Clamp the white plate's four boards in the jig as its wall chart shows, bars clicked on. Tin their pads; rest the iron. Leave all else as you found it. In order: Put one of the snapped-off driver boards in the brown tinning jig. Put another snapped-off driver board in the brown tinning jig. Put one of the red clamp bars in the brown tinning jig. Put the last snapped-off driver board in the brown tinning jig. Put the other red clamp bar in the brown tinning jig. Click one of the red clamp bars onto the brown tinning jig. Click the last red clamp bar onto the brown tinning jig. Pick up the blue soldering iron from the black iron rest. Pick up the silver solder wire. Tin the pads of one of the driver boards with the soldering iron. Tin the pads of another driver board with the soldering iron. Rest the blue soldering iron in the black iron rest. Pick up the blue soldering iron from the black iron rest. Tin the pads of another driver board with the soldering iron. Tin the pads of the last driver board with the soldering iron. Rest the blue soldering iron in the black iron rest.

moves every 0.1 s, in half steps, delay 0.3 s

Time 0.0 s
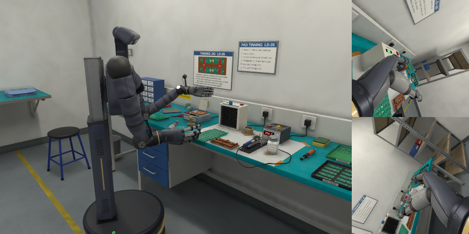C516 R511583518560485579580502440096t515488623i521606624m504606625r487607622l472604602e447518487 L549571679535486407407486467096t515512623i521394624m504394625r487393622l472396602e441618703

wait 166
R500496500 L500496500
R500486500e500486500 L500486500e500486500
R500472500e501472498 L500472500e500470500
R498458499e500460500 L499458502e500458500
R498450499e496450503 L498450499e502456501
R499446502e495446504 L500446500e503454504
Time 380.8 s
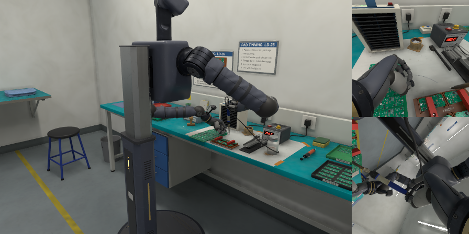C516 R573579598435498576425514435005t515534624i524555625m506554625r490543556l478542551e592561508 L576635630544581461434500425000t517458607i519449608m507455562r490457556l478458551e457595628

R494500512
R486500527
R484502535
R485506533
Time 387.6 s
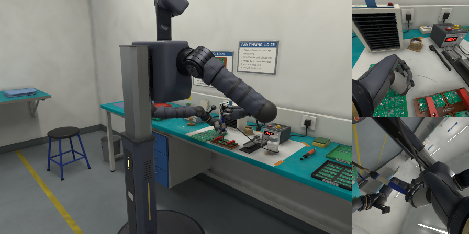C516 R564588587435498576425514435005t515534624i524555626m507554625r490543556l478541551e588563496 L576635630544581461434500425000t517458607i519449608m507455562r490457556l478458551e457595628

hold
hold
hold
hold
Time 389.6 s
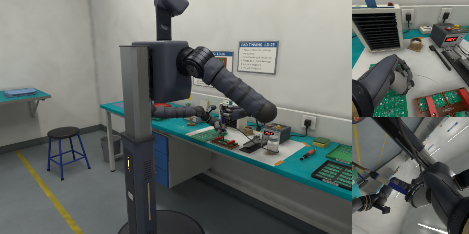C516 R564588587435498576425514435005t515534624i524555626m507554625r490543556l478541551e588563496 L576635630544581461434500425000t517458607i519449608m507455562r490457556l478458551e457595628

R510486532
R515492544
R516494547
R517494550
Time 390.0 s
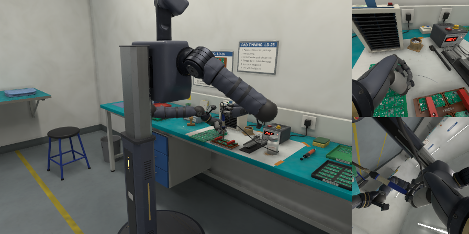C516 R565584589435498576425514435005t515534624i524555626m507554625r490543556l478541551e589562497 L576635630544581461434500425000t517458607i519449608m507455562r490457556l478458551e457595628

R515494549
R513496540
R511496531
R507498517
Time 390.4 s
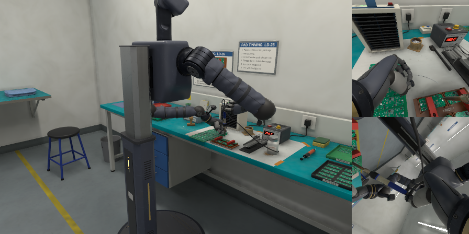C516 R569583600434498575425514435005t515534624i524555626m507554625r490543556l478542551e591563507 L576635630544581461434500425000t517458607i519449608m507455562r490457556l478458551e457595628

hold
hold
hold
hold
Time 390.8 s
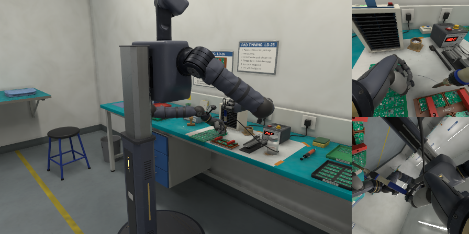C516 R571583605434498575425514435005t515534624i524555626m507554625r490543556l478541551e591563515 L576635630544581461434500425000t517458607i519449608m507455562r490457556l478458551e457595628

hold
hold
hold
hold
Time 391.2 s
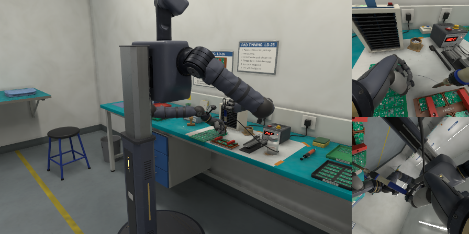C516 R571583605435498576425514435005t515534624i524555626m507554625r490543556l478541551e591563515 L576635630544581461434500425000t517458607i519449608m507455562r490457556l478458551e457595628

hold
R522498498
R540498496
R532498499
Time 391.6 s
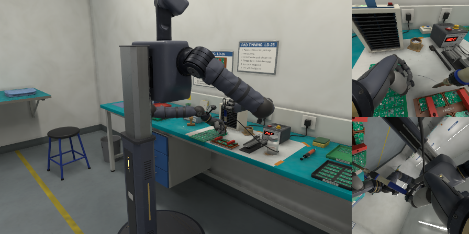C516 R571583605435498576425514435005t515534624i524555626m507554625r490543556l478542551e591563515 L576635630544581461434500425000t517458607i519449608m507455562r490457556l478458551e457595628

R511500501
hold
hold
hold
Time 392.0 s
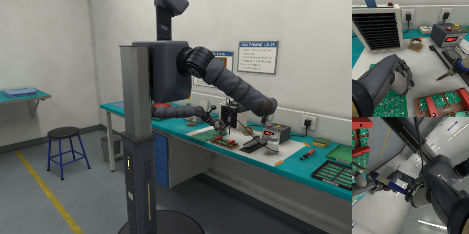C516 R577582605435498576425514435005t515534624i524555626m507554625r490543556l478541551e592562517 L576635630544581461434500425000t517458607i519449608m507455562r490457556l478458551e457595628

R501500498
hold
hold
hold
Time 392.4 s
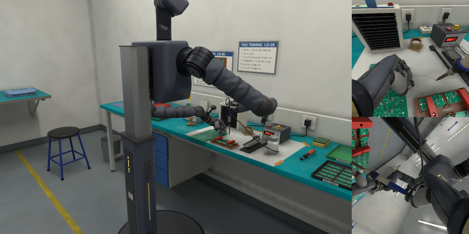C516 R576582605435498576425514435005t515534624i524555626m507554625r490543556l478541551e592562517 L576635630544581461434500425000t517458607i519449608m507455562r490457556l478458551e457595628

R495498502
R474498502
R454498498
R456498481
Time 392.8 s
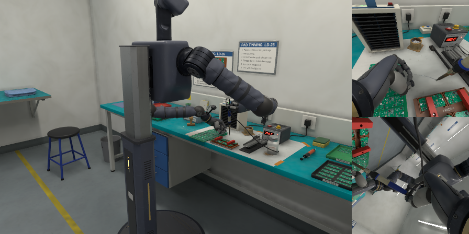C516 R576582604435498576425514435005t515534624i524555626m507554625r490543556l478541551e592562517 L576635630544581461434500425000t517458607i519449608m507455562r490457556l478458551e457595628

R467500464e497498453
R475502453e498494447
R475502449
R474504450
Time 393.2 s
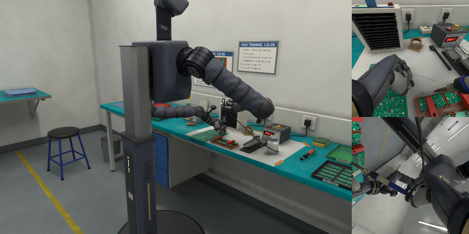C516 R569582602435498576425514435005t515534624i524555626m507554625r490543556l478542551e591564512 L576635630544581461434500425000t517458607i519449608m507455562r490457556l478458551e457595628

R476508456t502522492i498488495m499489495
R484516471
R493520487
R498516499
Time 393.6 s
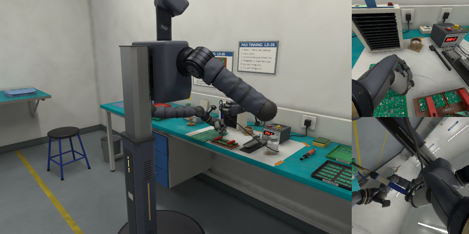C516 R563583592435498576425514436005t515534624i524555626m507554625r490543556l478541551e590562500 L576635630544581461434500425000t517458607i519449608m507455562r490457556l478458551e457595628

hold
hold
hold
hold
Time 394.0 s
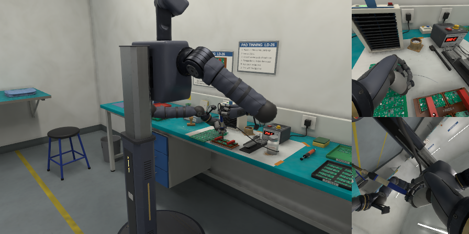C516 R562586589435498576425514435005t515534624i525554625m507554625r490543556l478541551e588563497 L576635630544581461434500425000t517458607i519449608m507455562r490457556l478458551e457595628

hold
hold
hold
hold
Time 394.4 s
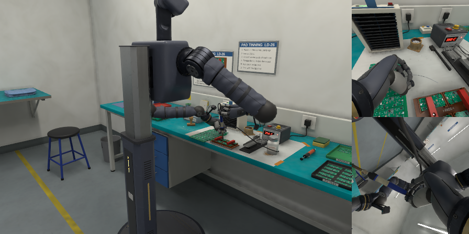C516 R562586589435498576425514435005t515534624i525554625m507554625r490543556l478541551e589563497 L576635630544581461434500425000t517458607i519449608m507455562r490457556l478458551e457595628

hold
hold
R506482492
R515466490501500498500
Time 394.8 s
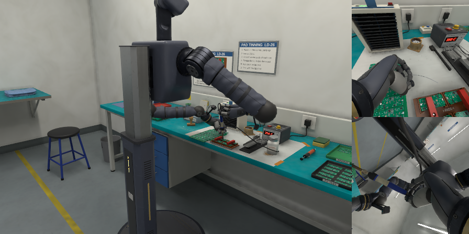C516 R562586589435498576425514435005t515534624i525554625m507554625r490543556l478541551e589563497 L576635630544581461434500425000t517458607i519449608m507455562r490457556l478458551e457595628

R529468506508498489500
R542480529516496479500
R551496549519494472500
R553508562521494468500
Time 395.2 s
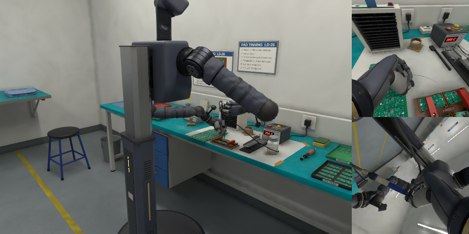C516 R564582588434499576425515435005t515534624i525554625m507554625r490543556l478541551e589561496 L576635630544581461434500425000t517458607i519449608m507455562r490457556l478458551e457595628

R553514566524496467500
R552514565525496466500
R552514564525496466500
R552514564522496466500
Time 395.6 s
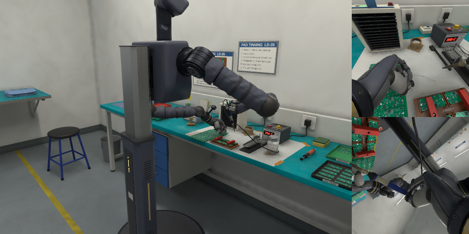C516 R575582599431501573434540436005t515534624i525554625m507554625r490543556l478541551e593559506 L576635630544581461434500425000t517458607i519449608m507455562r490457556l478458551e457595628

R549516557517496473500
R542520549513498480500
R536524539
R531526532503502495500
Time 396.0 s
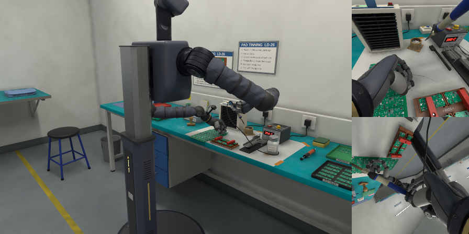C516 R586585612429505570448564443005t515534624i525554625m507554625r490543556l478541551e595557521 L576635630544581461434500425000t517458607i519449608m507455562r490457556l478458551e457595628

R527524526
R521518520
R512510511
hold
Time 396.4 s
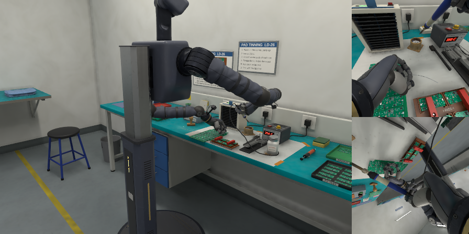C516 R593590620429507570453570446005t515534624i525554625m507554625r490543556l478541551e595555534 L576635630544581461434500425000t517458607i519449608m507455562r490457556l478458551e457595628

hold
hold
hold
hold
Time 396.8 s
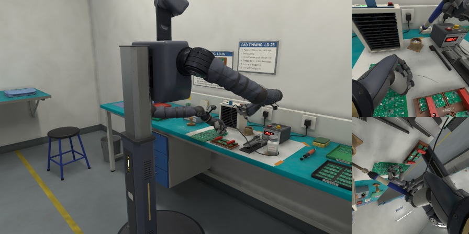C516 R595592622429507570454570446005t515534624i525554625m507554625r490543556l478541551e594554539 L576635630544581461434500425000t517458607i519449608m507455562r490457556l478458551e457595628

hold
R496514500
R491530500
R488536501
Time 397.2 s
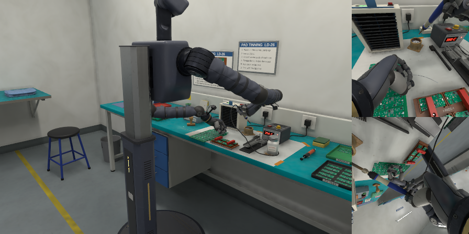C516 R595592622429507571453570446005t515534624i525554625m507554625r490543556l478541551e594554539 L576635630544581461434500425000t517458607i519449608m507455562r490457556l478458551e457595628

R491532500
R496528500
R499520502
R501516503
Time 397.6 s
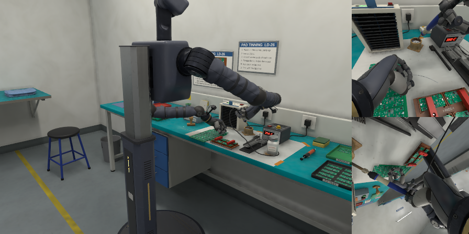C516 R594598622430507571453570446005t515534624i525554625m507554625r490543556l478541551e592556540 L576635630544581461434500425000t517458607i519449608m507455562r490457556l478458551e457595628

R500516504
R495510506
R492504507
R495500497
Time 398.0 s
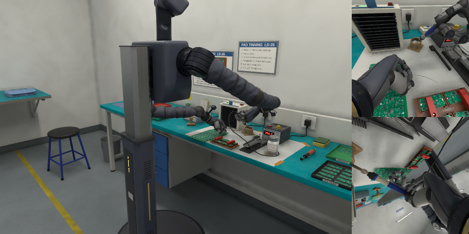C516 R594602623429507571453570446005t515534624i525554625m507554625r490543556l478541551e591557542 L576635630544581461434500425000t517458607i519449608m507455562r490457556l478458551e457595628

R502500488
R505500487
R502500492
R495500502
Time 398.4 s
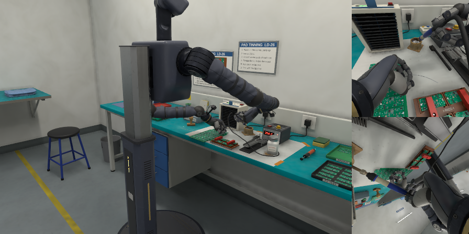C516 R593603623429507571454571446005t515534624i525554625m507554626r490543556l478541551e590557543 L576635630544581461434500425000t517458607i519449608m507455562r490457556l478458551e457595628

R489498508
R494498508
R505500503
R513500496
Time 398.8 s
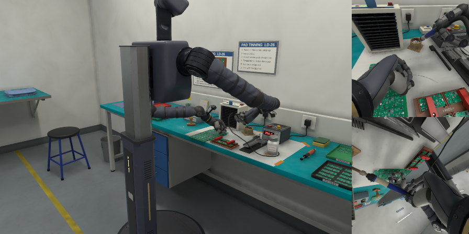C516 R593603622430507571453570446005t515534624i525554625m507554626r490543556l478541551e591558541 L576635630544581461434500425000t517458607i519449608m507455562r490457556l478458551e457595628

R514500494
R504500500
R494500508
R489498508
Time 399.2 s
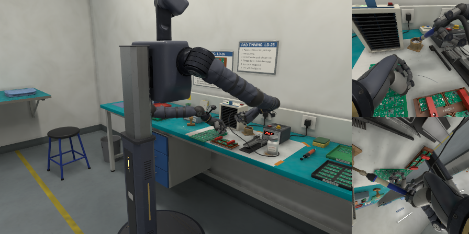C516 R594603622430507571453570446005t515534624i525554625m507554626r490543556l478541551e590557543 L576635630544581461434500425000t517458607i519449608m507455562r490457556l478458551e457595628

R494498503
R499500493
R505500487e508496489
R503500490
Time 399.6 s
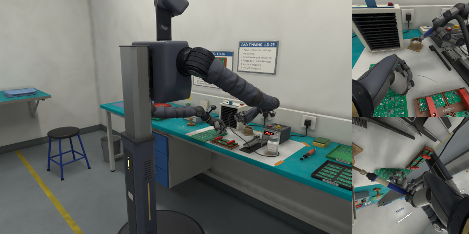C516 R593603623429507571454571446005t515534624i525554625m507554626r490543556l478541551e590557543 L576635630544581461434500425000t517458607i519449608m507455562r490457556l478458551e457595628

R500498500
R495490504
R494480503
R495472497
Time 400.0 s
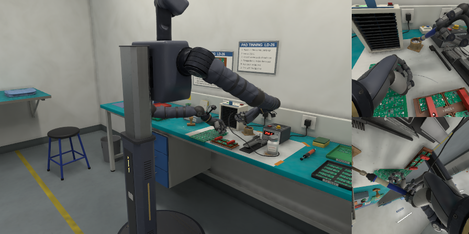C516 R593603621430507571453570446005t515534624i525554625m507554626r490543556l478541551e591557541 L576635630544581461434500425000t517458607i519449608m507455562r490457556l478458551e457595628

R495466493
R490458485
R480454474
R467454456497500505500
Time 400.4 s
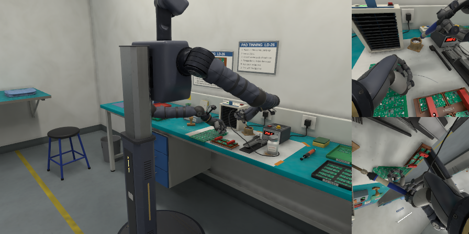C516 R592599622430507571454570446005t515534624i525554625m507554626r490543556l478541551e592557539 L576635630544581461434500425000t517458607i519449608m507455562r490457556l478458551e457595628

R458454442492500511500
R461454441484502526500t503523492i496489496m498488494
R467456447477504535500e502500449
R469460452472506540500e501500455
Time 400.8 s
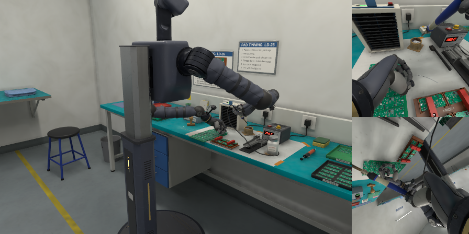C516 R587589615430507571452568445005t515534624i525554625m507554626r490543556l478541551e594557527 L576635630544581461434500425000t517458607i519449608m507455562r490457556l478458551e457595628

R470460453472506540500
R470460453474506541500
R471464456475506539500
R471488474480504530500
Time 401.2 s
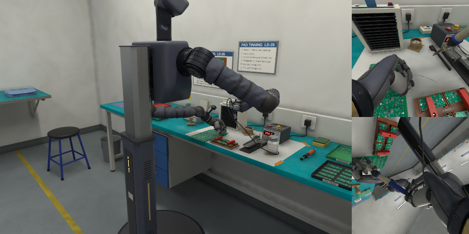C516 R580580604432503573435544438005t516534625i523555626m506553625r490543556l478542551e595558515 L576635630544581461434500425000t517458607i519449608m507455562r490457556l478458551e457595628

R471512494488502519500
R474524511495500509500
R480526517
R490518511t501523492i498487495m499490495
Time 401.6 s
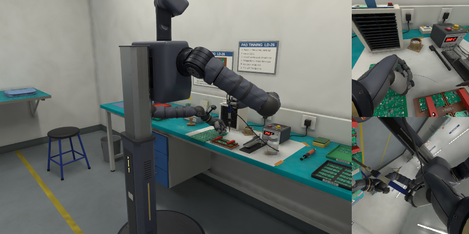C516 R574575596435499576425517436005t516534625i523555626m506553625r490543556l478541551e593559506 L576635629544581461434500425000t517458607i519449608m507455562r490457556l478458551e457595628

hold
hold
hold
hold
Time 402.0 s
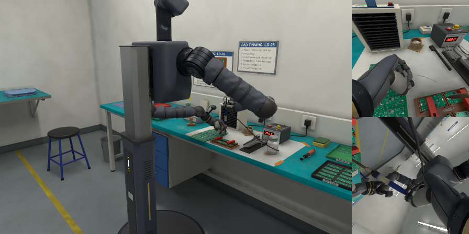C516 R570580599435498576425514435005t515534625i524555626m506553625r490543556l478541551e592562507 L576635630544581461434500425000t517458607i519449608m507455562r490457556l478458551e457595628

hold
hold
hold
hold
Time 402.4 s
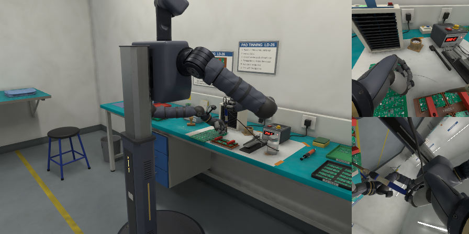C516 R570580599435498576425514435005t515533625i524554626m506553626r490543556l478541551e592562507 L576635630544581461434500425000t517458607i519449608m507455562r490457556l478458551e457595628

hold
hold
Rt501523491i497489495
hold
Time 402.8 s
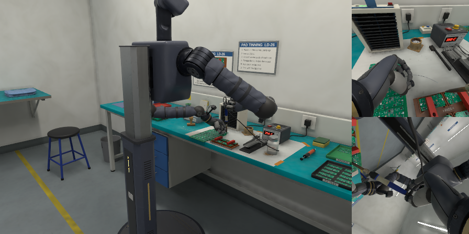C516 R571580599435498576425514435005t515533625i524554626m506553626r490543556l478542551e592562507 L576635630544581461434500425000t517458607i519449608m507455562r490457556l478458551e457595628

R499500506
R500500518
R499502527
R498506530
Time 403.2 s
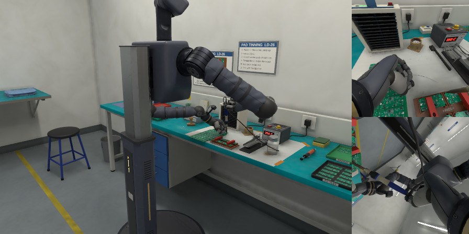C516 R571580599435498576425514435005t515534625i523554626m506553626r490543556l478541551e592562507 L576635630544581461434500425000t517458607i519449608m507455562r490457556l478458551e457595628

R498510526
R499514515
R500512504
R500506500
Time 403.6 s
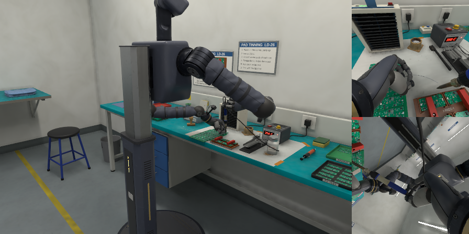C516 R570581604434498575425514435005t515534625i523555626m506553626r490543556l478541551e592563512 L576635630544581461434500425000t517458607i519449608m507455562r490457556l478458551e457595628

Rt500522492
hold
hold
hold
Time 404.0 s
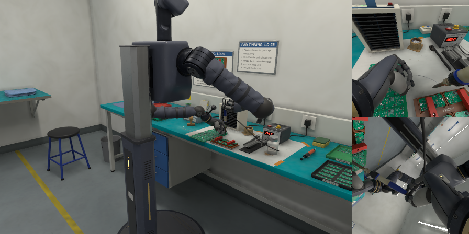C516 R570583605434498576425514435005t515534625i523555626m506553626r490543556l478541551e591563515 L576635630544581461434500425000t517458607i519449608m507455562r490457556l478458551e457595628

hold
hold
R525500500
R547500500
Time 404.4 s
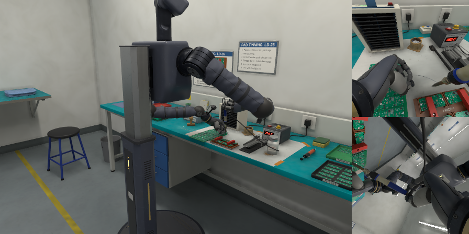C516 R570583605435498576425514435005t514534625i523554626m506553626r490543556l478541551e591564515 L576635630544581461434500425000t517458607i519449608m507455562r490457556l478458551e457595628

R538498500
hold
hold
hold
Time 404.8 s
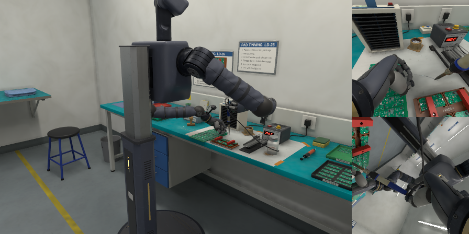C516 R577583605435498576425514435005t514534625i523554626m506553626r490543556l478541551e592562517 L576635630544581461434500425000t517458607i519449608m507455562r490457556l478458551e457595628

hold
hold
hold
R496500500
